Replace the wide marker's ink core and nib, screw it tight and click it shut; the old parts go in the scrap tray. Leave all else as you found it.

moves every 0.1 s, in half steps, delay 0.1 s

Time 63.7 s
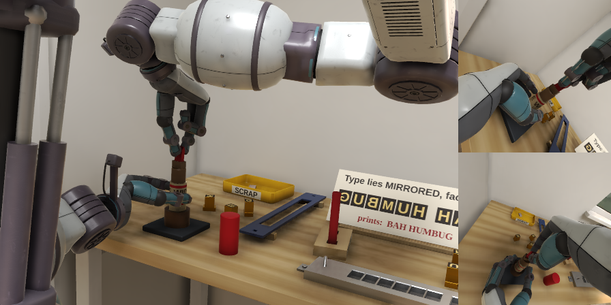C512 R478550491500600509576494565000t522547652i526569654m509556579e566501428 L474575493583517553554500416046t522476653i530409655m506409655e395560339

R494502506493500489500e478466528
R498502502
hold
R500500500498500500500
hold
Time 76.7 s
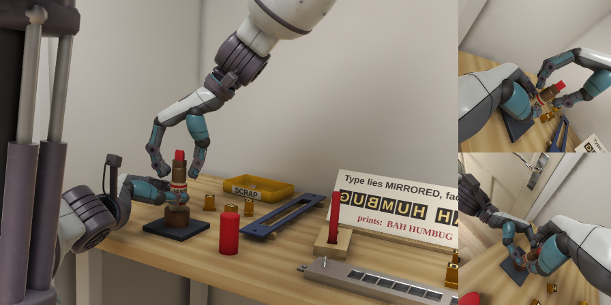C512 R477562492501600499406501534040t521528653i534588655m509588654e559423441 L474575493583517553554500416027t521467653i529420655m505420655e395560339

R500500500502618500500
R500500500504616500500
R502502500502612498500e489528513
R502502498500606498500
R504502496500600498500e499570518
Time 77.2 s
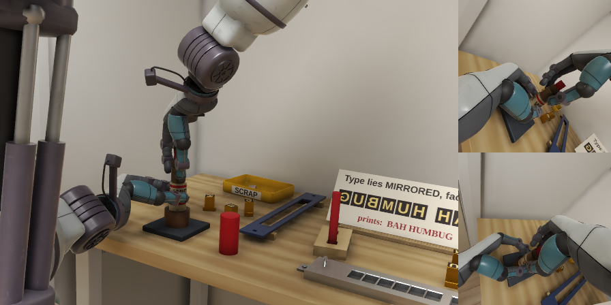C512 R477561492499600499490501599040t521528653i534588655m509588654e553421443 L474575493583517553554500416027t521467653i529420655m505419655e395560339

R500502498502596498500e496584520
R500504498500594498500e492594519
R498502498498590496500e484598519
R500502498498588496500i500499500e483602515
R500504498498588498500t500504500i500496500m500496500e485618509
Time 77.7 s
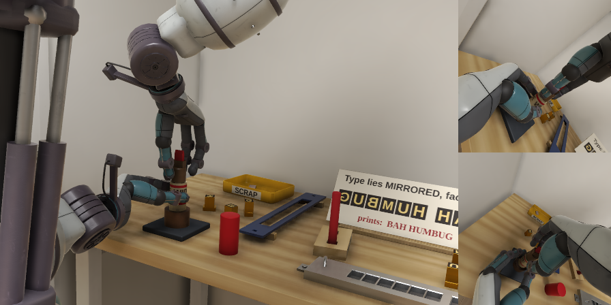C512 R477561492499600500567501575040t521528653i534588654m509588654e552444447 L474575493583517553554500416027t521467653i529420655m505420655e395560339

R500502500500586498500t500508500i500492500m500493500e484620503
R500504498500582498500t500510500i500490500m500490500e482622497
R498504498498570498500t500501500i499499500m500499500e483616491
R500504498498554498500t501506498i499497499m500498499e487606485
R500504500500530498500t501513496i499495498m500496498
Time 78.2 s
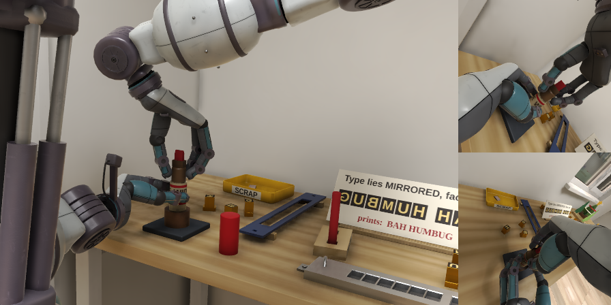C512 R477561492499600500598501522026t521535653i534580655m509581654e550469447 L474575493583517553554500416027t521467653i529420655m505420655e395560339

R500502500500512498500t502523494i499488497m499489497
hold
R500502500500494500500
R502502500500466500500i498488497m500492497
R502502500500434500500t503520494
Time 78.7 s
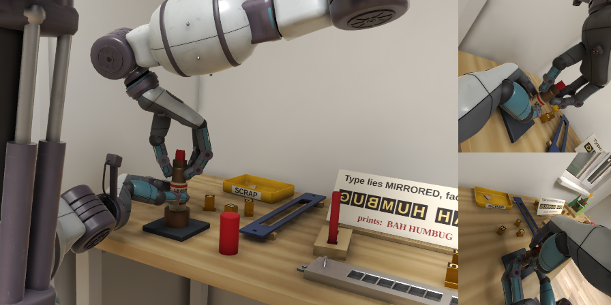C512 R477562492500600500598500522019t521539652i534579654m508577653e550475445 L474575493583517553554500416027t521467653i529420655m505420655e395560339

R502502500500406500500e555440490
R502502500500390500500e569426483
R504502502500382502500e580422474
R502500502500380502500
R502500500500382502500e583434460
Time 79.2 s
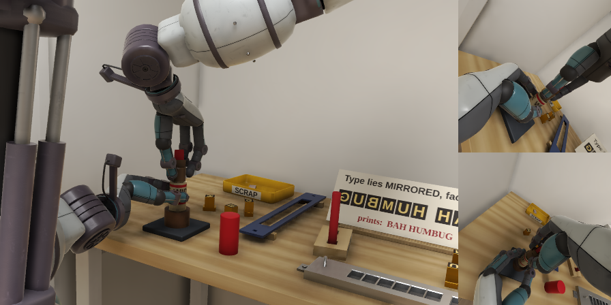C512 R477561492501600499548500588019t521539653i534579655m509577653e562461442 L474575493583517553554500416027t522467653i529420655m505419655e395560339

R502502500500386502500e571434459
R502500502500390504500e555432466
R502500502500396504500e530426478
R500500500500402504500
R500500502498410502500
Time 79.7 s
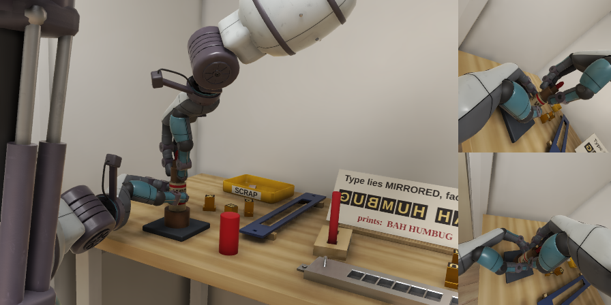C512 R477561492501600500447500585019t521539653i534579655m509577653e576438435 L474575493583517553554500416027t522467653i529420655m505419655e395560339

R498500502498416502500
R496500502500426502500
R498498502500438502500
R500498502498446502500e416456526
R500500502498448500500e449486516
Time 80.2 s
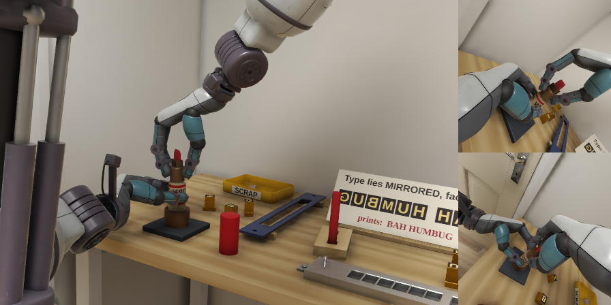C512 R477561492500600501407499538019t521539653i534579655m509577653e554417442 L474575493583517553554500416027t521467653i529420655m505419655e395560339

R500500500498446500500t503516495i498490497m500494498e469506514
R500500498498432500500t501506498i499496499m500498499e479522514
R498500498498414500500t500499500i500501500m500501500e491548517
R500500498498414498500e501562514
R502500500498432498500i500501500m500501500e507562511
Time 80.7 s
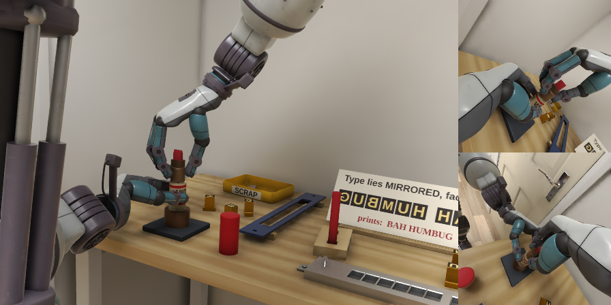C512 R477561492499600501402500482022t521536653i534580655m509578654e550422445 L474575492583517553554500416027t521467653i529420655m505419655e395560338

R502500500498458498500t500501500i500501500m500501500e506546506
R500502500498480500500t500499500i500503500m500503500
Rt500494500i500507500m500507500 Lt503470490m501511495
Rt500491500i500508500m500511500
Rt500493500i500505500m500507501
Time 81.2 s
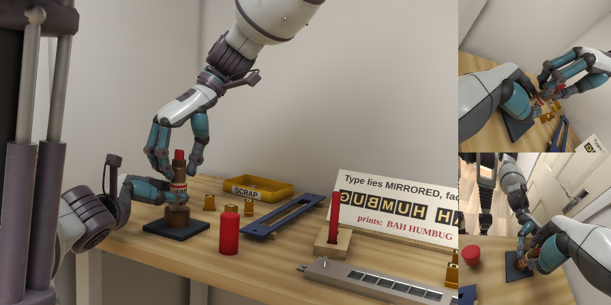C512 R477561492500600500410500456031t521533653i534585655m509584654e552431446 L474575493583517553554500416027t521467653i529420655m505419655e395560339

R500500500t500497500m500503501
R500500500500506500500
R500500500500534500500e539504485
R500500500500566500500e560494475
R502500500500594500500
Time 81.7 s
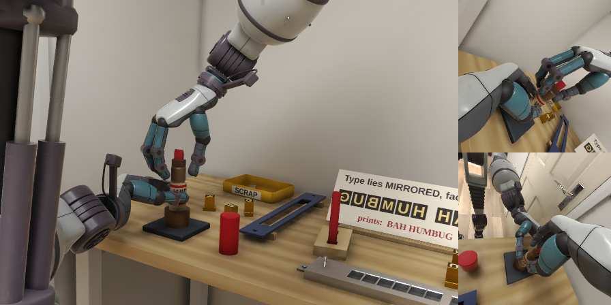C512 R477561492500600500404500471040t521528653i534588655m509589655e554431445 L474575493583517553554500416027t521467653i529420655m505420655e395560339

R500498498502610500500
R498498500502618500500
R500498500502618502500
R502500500502612500500
R502500500502604500500
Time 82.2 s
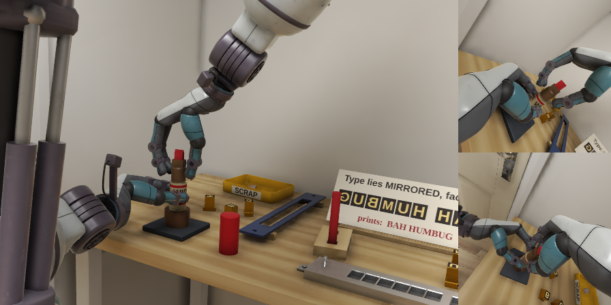C512 R477561492500600499423500564040t521528653i534588655m509589655e557418441 L474575493583517553554500416027t521467653i529420655m505419655e395560339

R502500500502602498500e473504512
R502502500502602498500e501542512
R502502498500602498500e501560516
R502502498500602498500e500576520
R500500498500600498500e494590520
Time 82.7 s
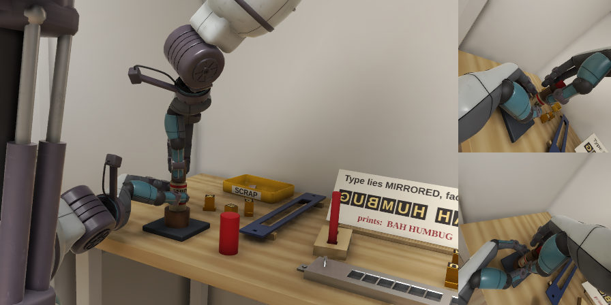C512 R477561492499600500504500600040t521528653i534588655m509589655e553422444 L474575493583517553554500416027t521467653i529420655m505419655e395560339

R500504496500596498500e492598519
R500500500500590496500e493608513
R500504498498588498500t500503500i500497500m501497500
R502502500498588498500t500506500i500493500m501494500e481612509
R500500500500586498500t500509500i500490500m500491500
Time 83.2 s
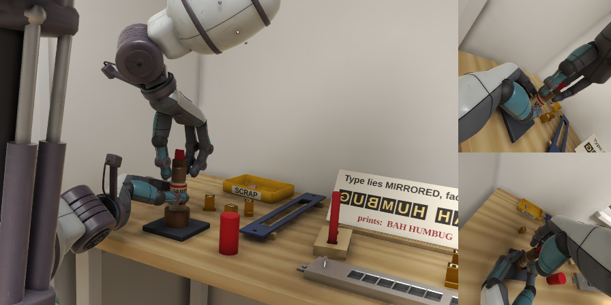C512 R477561492499600500576501564038t521529653i534586655m509587655e552446447 L474575493583517553554500416027t521467653i529420655m505419655e395560339

R500504498498578498500t500510500i500494500m500494500e474594504
R498500500500564496500t500503500i500494500m500494500e480590494
R500504498498544498500t500497500i500499500m500494500e491584489
R502502498500522498500t501500500i499498500m500499500
Rt502510498i499496499m500498499
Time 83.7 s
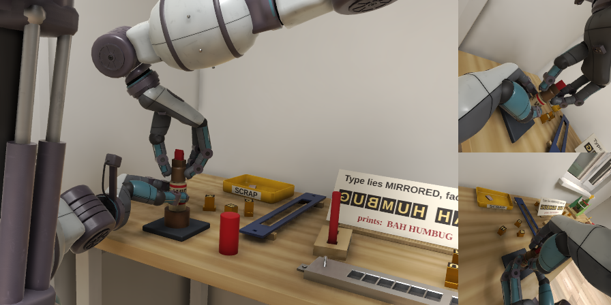C512 R477561492500600500599500514024t521534653i534578655m509577655e548471447 L474575493583517553554500416027t521467653i529420655m506419655e395560339

Rt502520495i499492497m499496497
Rm499494497
Ri499490497m499493497
R500500500500486500500e510508495
R500500500500454500500
